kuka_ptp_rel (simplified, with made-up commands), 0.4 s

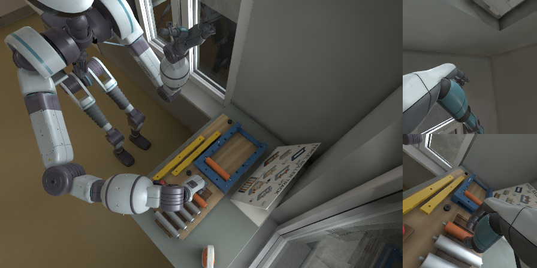R joints 86 33 -51 76 84 -77 -55, 838 -140 873, 8 -4 -100, 11 99 -3, 25, tips 21 36 153, 29 80 154, 6 81 154. L joints 55 5 -5 139 11 -24 114, 585 126 1449, 18 -66 73, -78 -55 -30, 119, tips 21 14 152, 30 -130 154, 6 -130 154. Torso joints 432. Base. Camera 1029 -362 1937, -29 39 -87, 78 62 2

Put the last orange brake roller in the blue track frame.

R: PTP_REL {A1 -1.37, A2 -0.66, A3 -0.13, A4 -1.45, A5 -0.43, A6 1.08, A7 -1.98}
R: GRIP(24.9)
